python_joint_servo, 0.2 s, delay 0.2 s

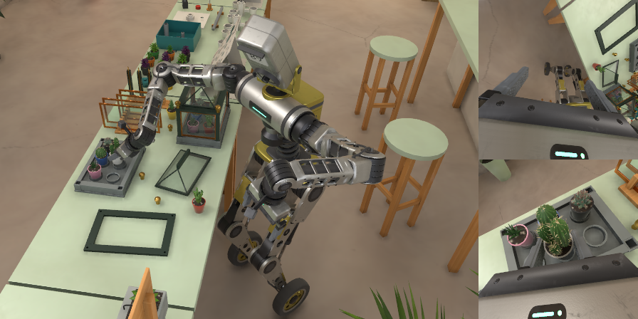R joints 75 59 -101 101 -148 86 116, 492 -425 89, 36 -64 -68, -87 -49 0, 50. L joints -34 117 50 83 -54 100 -163, 420 375 382, 0 -26 -97, 0 -97 26, 110. Torso joints 397. Base. Camera 994 979 1315, -48 -58 -66, -79 61 4
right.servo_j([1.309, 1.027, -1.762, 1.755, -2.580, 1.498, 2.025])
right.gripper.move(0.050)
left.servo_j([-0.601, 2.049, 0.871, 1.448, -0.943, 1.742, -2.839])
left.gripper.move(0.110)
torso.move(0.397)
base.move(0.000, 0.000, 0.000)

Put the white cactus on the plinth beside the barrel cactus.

right.servo_j([1.298, 1.022, -1.764, 1.747, -2.586, 1.489, 2.032])
right.gripper.move(0.040)
